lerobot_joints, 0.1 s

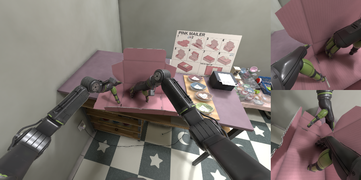R joints 49 4 -36 61 54 -73 -42, 561 3 817, 2 0 -100, 35 94 1, 81, tips 15 -1 124, 21 94 125, 4 96 125, -13 95 121, -27 97 106. L joints 40 30 -39 85 51 -58 33, 566 120 831, -5 -45 -89, -99 10 0, 96, tips 15 5 125, 20 -125 110, 3 -110 123, -13 -113 118, -28 -111 97. Torso joints 394. Base. Head 3 46. Camera 78 6 1368, 71 3 -71, 5 -100 0
{"right_j1.pos": 49.4, "right_j2.pos": 4.4, "right_j3.pos": -35.6, "right_j4.pos": 61.1, "right_j5.pos": 53.6, "right_j6.pos": -73.3, "right_j7.pos": -42.3, "right_grip.pos": 84, "right_thumb_x.pos": 14.7, "right_thumb_y.pos": -0.8, "right_thumb_z.pos": 124.4, "right_index_x.pos": 21.1, "right_index_y.pos": 94.0, "right_index_z.pos": 125.4, "right_middle_x.pos": 3.9, "right_middle_y.pos": 95.5, "right_middle_z.pos": 125.0, "right_ring_x.pos": -12.6, "right_ring_y.pos": 94.8, "right_ring_z.pos": 121.3, "right_little_x.pos": -27.3, "right_little_y.pos": 97.5, "right_little_z.pos": 105.8, "left_j1.pos": 39.6, "left_j2.pos": 29.5, "left_j3.pos": -38.7, "left_j4.pos": 84.8, "left_j5.pos": 50.5, "left_j6.pos": -58.1, "left_j7.pos": 33.0, "left_grip.pos": 100, "left_thumb_x.pos": 15.1, "left_thumb_y.pos": 4.8, "left_thumb_z.pos": 125.1, "left_index_x.pos": 19.6, "left_index_y.pos": -124.9, "left_index_z.pos": 110.4, "left_middle_x.pos": 3.1, "left_middle_y.pos": -110.0, "left_middle_z.pos": 123.0, "left_ring_x.pos": -12.9, "left_ring_y.pos": -113.2, "left_ring_z.pos": 117.6, "left_little_x.pos": -28.1, "left_little_y.pos": -110.5, "left_little_z.pos": 97.2, "t1.pos": 393.6, "forward.pos": 0.0, "left.pos": 0.0, "turn_left.pos": 0.0, "pan.pos": 2.9, "tilt.pos": 45.8}

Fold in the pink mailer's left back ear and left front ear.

{"right_j1.pos": 49.6, "right_j2.pos": 4.3, "right_j3.pos": -35.6, "right_j4.pos": 60.8, "right_j5.pos": 53.5, "right_j6.pos": -73.4, "right_j7.pos": -42.2, "right_grip.pos": 83, "right_thumb_x.pos": 15.1, "right_thumb_y.pos": 0.1, "right_thumb_z.pos": 124.4, "right_index_x.pos": 21.2, "right_index_y.pos": 93.8, "right_index_z.pos": 125.5, "right_middle_x.pos": 3.9, "right_middle_y.pos": 93.7, "right_middle_z.pos": 125.0, "right_ring_x.pos": -12.6, "right_ring_y.pos": 94.6, "right_ring_z.pos": 121.3, "right_little_x.pos": -30.5, "right_little_y.pos": 100.6, "right_little_z.pos": 102.8, "left_j1.pos": 39.7, "left_j2.pos": 30.1, "left_j3.pos": -38.6, "left_j4.pos": 85.0, "left_j5.pos": 51.3, "left_j6.pos": -58.3, "left_j7.pos": 32.2, "left_grip.pos": 100, "left_thumb_x.pos": 15.1, "left_thumb_y.pos": 4.9, "left_thumb_z.pos": 125.1, "left_index_x.pos": 20.6, "left_index_y.pos": -124.2, "left_index_z.pos": 110.9, "left_middle_x.pos": 3.6, "left_middle_y.pos": -109.0, "left_middle_z.pos": 123.3, "left_ring_x.pos": -13.0, "left_ring_y.pos": -113.3, "left_ring_z.pos": 117.6, "left_little_x.pos": -28.1, "left_little_y.pos": -110.6, "left_little_z.pos": 97.2, "t1.pos": 393.6, "forward.pos": 0.1, "left.pos": 0.1, "turn_left.pos": 0.0, "pan.pos": 2.9, "tilt.pos": 45.8}
